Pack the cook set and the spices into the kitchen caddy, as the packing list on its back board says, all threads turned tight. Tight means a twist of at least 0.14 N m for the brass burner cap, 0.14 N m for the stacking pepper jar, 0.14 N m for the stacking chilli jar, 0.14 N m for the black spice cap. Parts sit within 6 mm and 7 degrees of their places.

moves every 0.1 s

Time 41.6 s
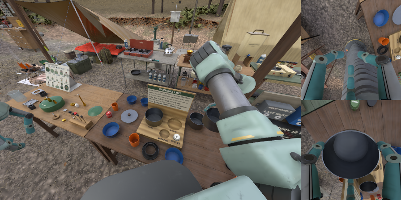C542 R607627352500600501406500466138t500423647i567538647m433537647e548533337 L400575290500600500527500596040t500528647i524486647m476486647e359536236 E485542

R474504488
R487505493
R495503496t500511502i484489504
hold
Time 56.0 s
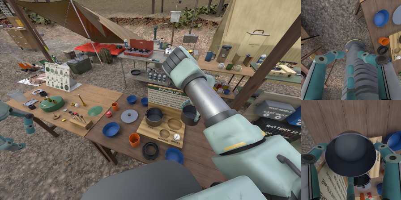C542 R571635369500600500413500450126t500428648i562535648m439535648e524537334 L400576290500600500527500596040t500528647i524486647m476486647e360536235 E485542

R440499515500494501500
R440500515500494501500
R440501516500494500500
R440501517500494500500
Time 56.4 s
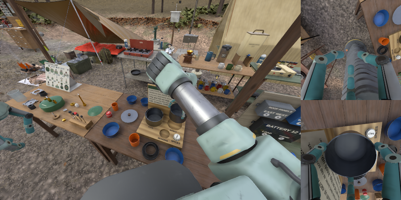C542 R550635374500600500417500444126t500428648i562534648m439535648e511539329 L400575290500600500527500596040t500528647i524486647m476486647e360536236 E485542

R440501518500495500500
R440502518500495501500e479516490
R441504518501495501500e483517492
R442505519501496501500i486493502m512493502e488519495
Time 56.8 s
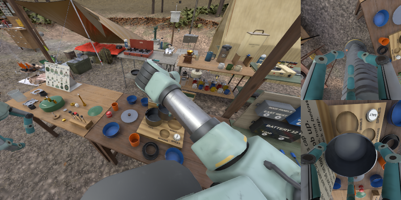C542 R529636381500600500421500439126t500428648i562534648m439535648e502544325 L400575290500600500527500596040t500528647i524486647m476486647e360536236 E485542

R447508517500496500500e493520497
R455509515500497500500e498522501
R467511511e502519502
R478511507501499501500
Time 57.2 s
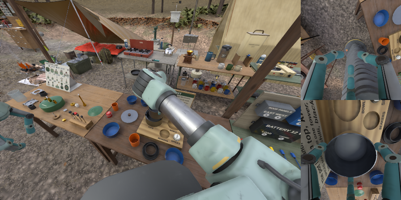C542 R513640387500600499423500436126t500428648i562535648m438535648e500551324 L400576290500600500527500596040t500528647i524486647m476486647e360536236 E485542

R489507503
hold
hold
hold
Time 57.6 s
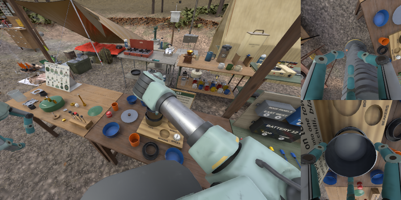C542 R510642388500600500423500436126t500428648i562535648m438535648e500553324 L400575290500600500527500596040t500528647i524486647m476486647e360536236 E485542

hold
hold
R502499499
R503498499
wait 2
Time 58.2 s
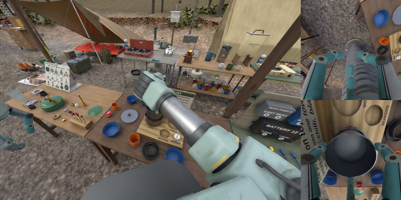C542 R510642388500600500423500436126t500428648i562535648m438535648e501553324 L400575290500600500527500596040t500528647i524486647m476486647e360536236 E485542

R502498498
hold
hold
R501508499i486491502
R501519500
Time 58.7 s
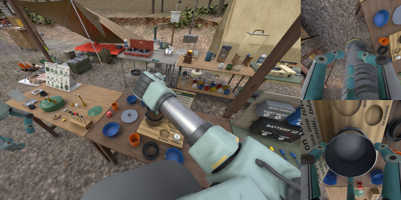C542 R510642388500600500423500436126t500428648i562535648m438535648e501553324 L400575290500600500527500596040t500528647i524486647m476486647e360536236 E485542

R501534500
R501541500
R502541499500500500500
R502534498
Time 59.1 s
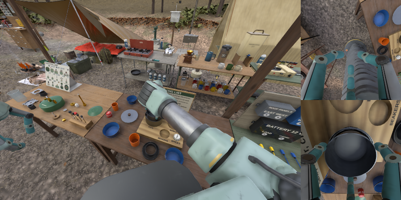C542 R510657388500600500423500436126t500428648i562534648m438535648e503563326 L400575290500600500527500596040t500528647i524486647m476486647e360536236 E485542

R501523498
R501514498
hold
hold
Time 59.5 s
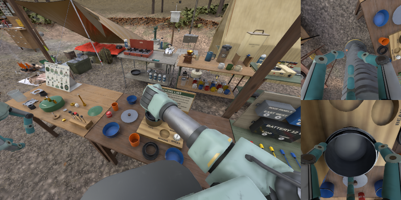C542 R510663388500600500423500436126t500428648i562534648m438535648e505569326 L400575289500600500527500596040t500528647i524486647m476486647e360536235 E485542

hold
R502499499500500500500
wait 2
R501498498
hold
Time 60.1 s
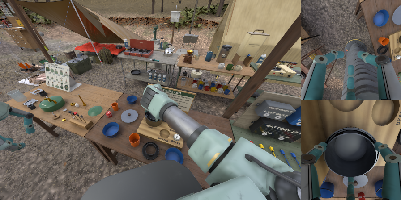C542 R510663388500600500423500436126t500428648i562534648m438535648e505569326 L400575290500600500527500596040t500528647i524486647m476486647e360536236 E485542

hold
R500498498
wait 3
Rt500505501i493496501m506497501
Rt500499500i500500501m500500501
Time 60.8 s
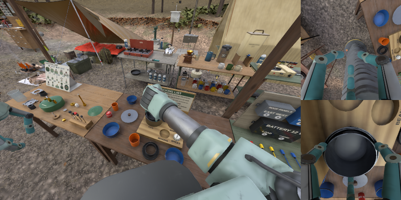C542 R510663388500600500423500436127t500427648i562535647m438535648e505569326 L400575290500600500527500596040t500528647i524486647m476486647e360536236 E485542

Rt500498500i501501500m499501500
Rt500497500i502501500m498501500
Ri502501500m498501500
R502498498t500497500
Ri502502499m498502499
Rt500499499
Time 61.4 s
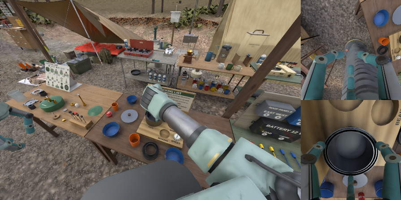C542 R510663388500600500423500436136t500422647i566537647m435537648e505569326 L400575290500600500527500596040t500528647i524486647m476486647e360536236 E485542

Rm498502499
R501498498
R501493498i501501500
R501486498
R502473497t500509500i492496500m506496500
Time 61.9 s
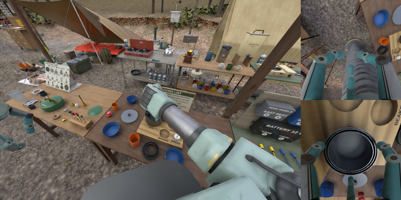C542 R510662388500600500423500436138t500423647i567538647m433539647e504567326 L400575290500600500527500596040t500528647i524486647m476486647e360536236 E485542

R505461495t500513500i490494500m510495500
R509449491i490495500m509495500e490457495 Le500500502
R515442485t500506500i491495500m509495500e493442494
R520439478t500504500i490494500m509495500e498433494
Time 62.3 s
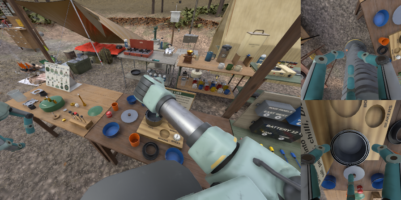C542 R511649386500600500423500436115t500435647i557533647m443533647e500553324 L400575290500600500527500596040t500528647i524486647m476486647e360536236 E485542

R525441472t500504500i490494500m509495500e501432490
R529444467t500506500i490494500m509495500e506433488
R532447464t500508500i490494500m509494500e513433487
R533450463t500508500i490494500m509494500e517437486
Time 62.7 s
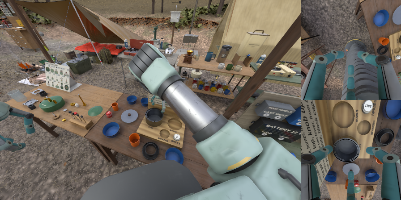C542 R521627376500600501423500436089t500443647i543525647m455526647e502528320 L400576290500600500527500596040t500528647i524486647m476486647e360536236 E485542

R526463470t500508500i490494500m510494500e514455488
R516479481t500508500i489494500m510494500e508477493
R507492492t500509500i489494500m511494500
Rt500512500i489494500m511494500
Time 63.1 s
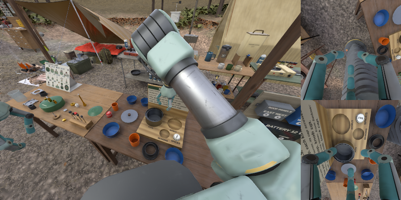C542 R527617369500600500423500436063t500453647i530518647m467519647e505516316 L400575290500600500527500596040t500528647i524486647m476486647e360536236 E485542

Rt500512500i489494500m512494500
Rt500512500i495497500m511494500
Rt500513499i495497499m506497499
Rt500513499m504498499
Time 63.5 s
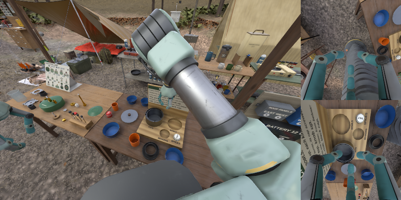C542 R527617368500600500423500436037t500469647i521512647m479512647e505516316 L400576290500600500527500596040t500528647i524486647m476486647e360536236 E485542

Rt500502499i494496498m505497498
Rt500501500i499499500m501499500
R502499500t500501500i499499499m502499499
Rt500507499i495497498m506496498
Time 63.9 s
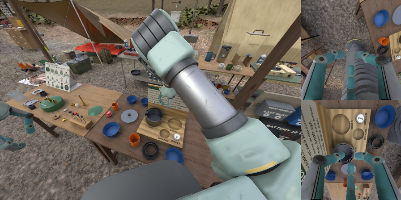C542 R527617369500600500423500436029t500474646i518510646m482511646e505516316 L400575290500600500527500596040t500528647i524486647m476486647e360536236 E485542

Rt500501500i501501500m499500500
Rt500502499i497498499m503498499
Rt500500501i503502502m496502502
hold
R503499498
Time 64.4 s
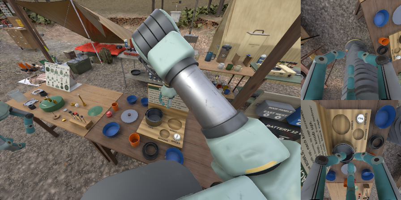C542 R527617369500600500423500436024t500478646i517510646m483510646e505516316 L400575290500600500527500596040t500528647i524486647m476486647e360536236 E485542

R514499492
R528499485500501500500
R542498476
R549497471500502500500
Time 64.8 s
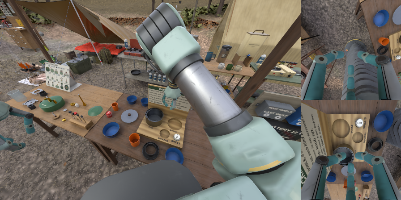C542 R533617366500600500423500436027t500478647i518511647m481511647e509513317 L400576290500600500527500596040t500528647i524486647m476486647e360536236 E485542

R552494466500502500500
R552493462500503500500
R549490459
R544489458499503500500e523481497
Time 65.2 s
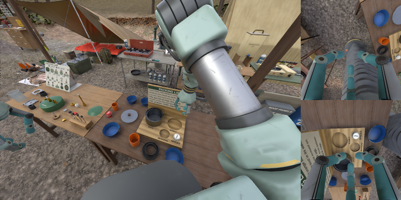C542 R550616354500600500421500438027t500478647i518511647m481511647e519504317 L400575290500600500527500596040t500528647i524486647m476486647e360536236 E485542

R538486457e519482494
R533485457500503500500
R527484459
R521484461500502500500
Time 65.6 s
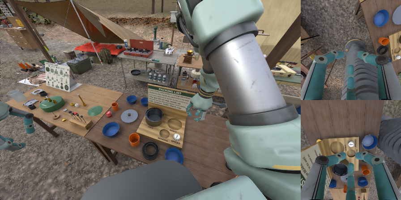C542 R563610339500600500419500441027t500478647i518511647m481511647e527496314 L400576290500600500527500596040t500528647i524486647m476486647e360536236 E485542

R515485466499502500500
R511486471
R506491481
R503495490
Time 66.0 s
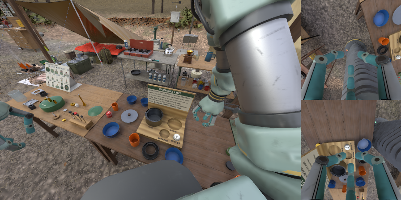C542 R567606329500600500418500443027t500478647i518511647m481511647e530490309 L400575290500600500527500596040t500528647i524486647m476486647e359536236 E485542

hold
hold
hold
hold
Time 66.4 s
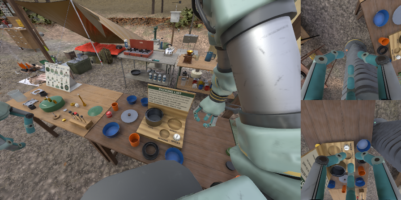C542 R567606328500600500418499443027t500478647i518511647m481511647e530490309 L400576290500600500527500596040t500528647i524486647m476486647e360536236 E485542

R509500498500503500500
R518502497500506500500
R529506496500512500500
R538511496501517500500
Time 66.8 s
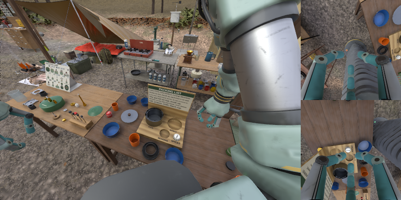C542 R572606327500600500415499448027t500478647i518511647m481511647e534491311 L400576290500600500527500596040t500528647i524486647m476486647e360536236 E485542

R546517495501524500500
R552522494500530500500t500497500i503502500m497502500e544521526
R554526494500536500500
R553528494500539500500t500497500i503502500m497502500
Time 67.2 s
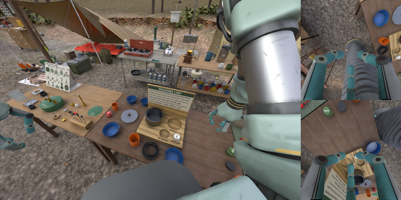C542 R590615326499600500401499484032t500475647i521512647m479512647e549497319 L400575290500600500527500596040t500528647i524486647m476486647e359536236 E485542

R551530493500541499500t500496500i504502500m497502500
R549531493500542499500m497502500
R547532494500543499500t500495500i504502500m496503500e535542523
R546532494501543500500t500497500i503502500
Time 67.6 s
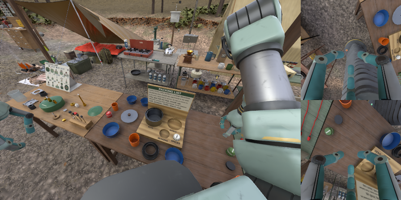C542 R606626324500600500406500534042t500470647i525514647m475515647e562510327 L400575290500600500527500596040t500528647i524486647m476486647e359536236 E485542

R545533495501544500500t500495500i505503500m495503500
R543535495501544500500t500497500
R542537495500544499500t500495500i505503500m495502500
R541538494500543499500e527551510
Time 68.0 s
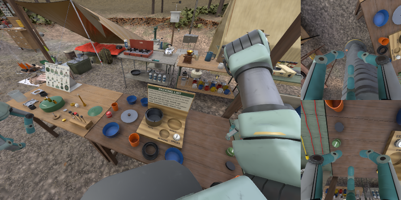C542 R621638323500600500435500576053t500465647i530517647m470517647e573526333 L400576290500600500527500596040t500528647i524486647m476486647e359536236 E485542

R540540495500542500500t500495500i504503500m496502500e529552506
R538543495501541500500i503502500e528554503
R536546495501538500500e527557500
R532548495500536500500e522556498
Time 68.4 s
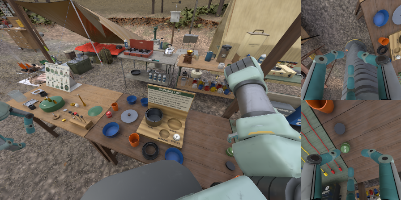C542 R634654321500600500478500598060t500462647i533519647m467519647e584545334 L400576290500600500527500596040t500528647i524486647m476486647e359536236 E485542

R527545496500530500500e519552495 Le500499501
R520541497500524499500e513545495
R513533498501517499500
R508524498501511499500
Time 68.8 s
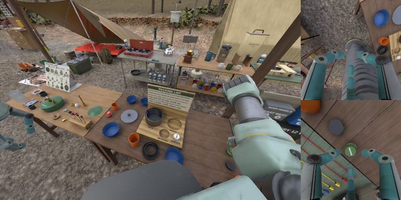C542 R641668320500600500505500600061t500461647i533520647m467519647e590561332 L400575290500600500527500596040t500528647i524486647m476486647e359536236 E485542

R504513499501506500500
hold
hold
R500499498
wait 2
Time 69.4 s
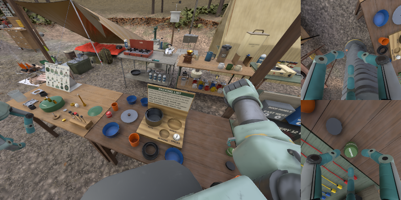C542 R642670320500600500509500600061t500461647i533520647m467519647e591564331 L400575290500600500527500596040t500528647i524486647m476486647e359536236 E485542

hold
hold
R498498500
hold
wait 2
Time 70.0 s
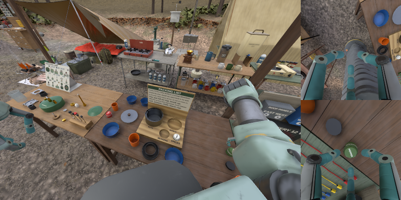C542 R641670320500600500509500600061t500461647i533520647m467519647e591564332 L400575290500600500527500596040t500528647i524486647m476486647e359536236 E485542

R500499499
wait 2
R500505498
R500512498499500500500e495518500
R500520498e490531500
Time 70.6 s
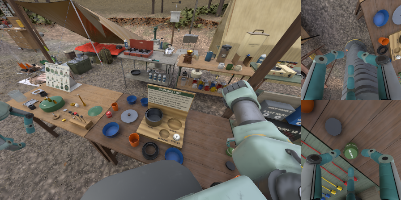C542 R641672320500600500509500600061t500461647i533520647m467519647e591566331 L400575290500600500527500596040t500528647i524486647m476486647e359536236 E485542

R500525499e489539498
R499525499e487540497
R499522499e488536496
R499517499e489530496
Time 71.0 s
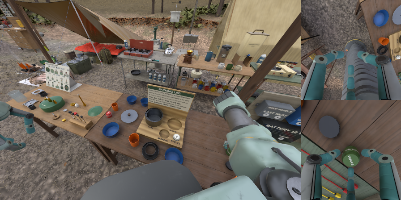C542 R641681320500600499509501600061t500461647i533520647m467519647e587579331 L400576290500600500527500596040t500528647i524486647m476486647e359536236 E485542

R500512499e490522497
R500506499e494514498
hold
hold
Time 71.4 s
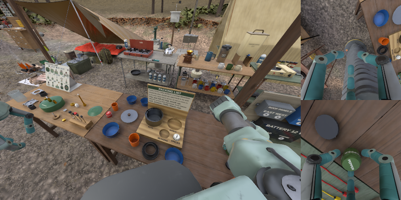C542 R641684320500600499509501600061t500461647i533520647m467519647e585585330 L400575290500600500527500596040t500528647i524486647m476486647e359536236 E485542

Rt500504500i496497500m505498500
Rt500512500i489494500m511494500
Rt500512500i489494500m511493500
Rt500502500i497498499m503498499
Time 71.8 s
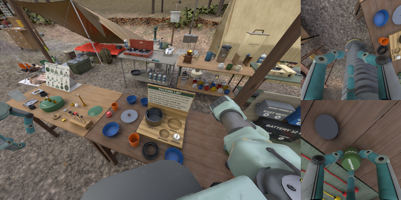C542 R641684320500600499509501600046t500469647i527516647m473516648e585585330 L400575290500600500527500596040t500528647i524486647m476486647e359536236 E485542

Rt500502498i495497497m506497497
Rt500506497i491494496m510494495
Rt500508497i490494496m511494495
Rm510494496
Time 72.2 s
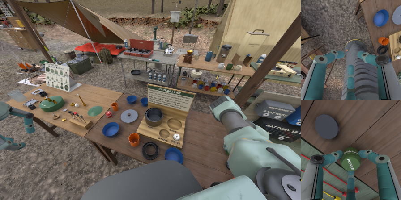C542 R641684320500600500509501600045t500469646i527515646m474515646e585585330 L400575290500600500527500596040t500528647i524486647m476486647e359536236 E485542

Ri490496497
hold
hold
R500492499e495501502
R500486499500498500500e489499504
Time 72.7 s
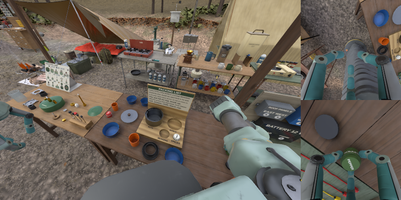C542 R641684320500600500509500600044t500469646i527515646m474515646e585585330 L400575290500600500527500596040t500528647i524486647m476486647e359536236 E485542

R496477500500491500500e488492507
R492470501500483500500
R483466504500473500500
R474465506500464500500
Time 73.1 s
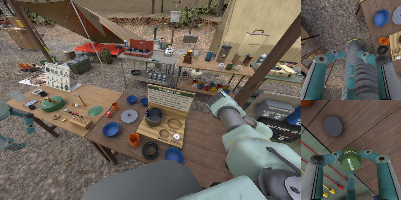C542 R639675321500600500492500600044t500469646i527515646m474515646e580580333 L400576290500600500527500596040t500528647i524486647m476486647e359536236 E485542

R466468508500457500500
R462471509500453500500
R460477509500450500500e466471512
R459481509500448500500e465472510
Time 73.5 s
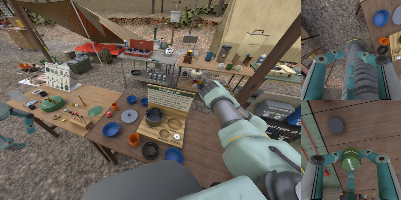C542 R627665324501600500442500582044t500469646i527515646m474515646e569569338 L400576290500600500527500596040t500528647i524486647m476486647e359536236 E485542

R460484509500446501500
R461486509500446501500
R462488509500445500500
R462490509500445500500
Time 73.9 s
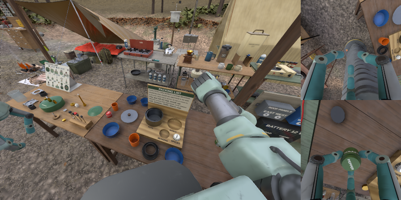C542 R613661328500600500405500531044t500469646i527515646m474515646e558561340 L400575290500600500527500596040t500528647i524486647m476486647e359536236 E485542

R462491510500445500500e464485501
R462492509500445500500e466485500
R462493509500445500500i491495497m509493497e466486498
R463494509500445500500e464488497
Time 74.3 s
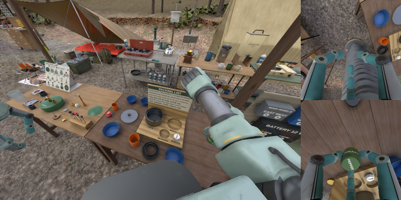C542 R600658331500600501406501467044t500469646i526515646m474515646e546556340 L400576290500600500527500596040t500528647i524486647m476486647e359536236 E485542

R462495509500445501500e465490496
R462496509500445501500e464492494
R462497509500445500500e455503491
R461500509500445500500e453508489
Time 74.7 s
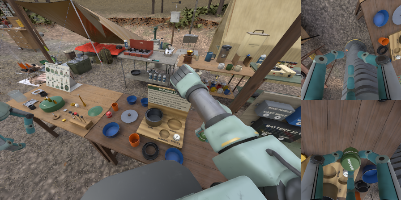C542 R587657335500600500445500416045t500469646i526515646m474515646e533553339 L400575290500600500527500596040t500528647i524486647m476486647e359536236 E485542

R460499510500446500500
R460499510500447500500
R459503510500447500500
R458505510500448500500e464500485
